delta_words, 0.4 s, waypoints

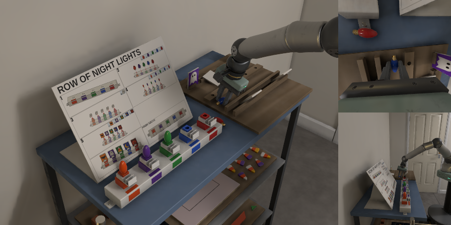R 188 812 1144, -21 97 15, -71 -26 65, 21. Base. Camera 1703, 0 61 80, 100 0 0

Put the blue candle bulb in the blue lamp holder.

R left 3 up 25 near 10 tipaway 5 ccw 3 close 4 B500500500
